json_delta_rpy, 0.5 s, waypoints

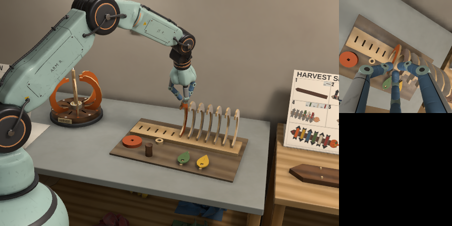R 590 -334 188, 30 -2 -96, -8 -100 0, 12, tips 0 -15 145, 12 7 145, -12 7 145. Base. Camera -773 -615 831, 87 21 -45, 25 -97 3

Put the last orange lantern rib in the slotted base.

{"arm": {"position": {"x": 0.1, "y": 0.0, "z": -20.6}, "rotation": {"roll": 0.0, "pitch": -0.1, "yaw": 0.0}, "grip": 0.13, "thumb": {"thumb_x": 0.0, "thumb_y": -1.7, "thumb_z": 1.1}, "index": {"index_x": 3.7, "index_y": 2.0, "index_z": 1.9}, "middle": {"middle_x": -1.9, "middle_y": 1.3, "middle_z": 1.4}}}
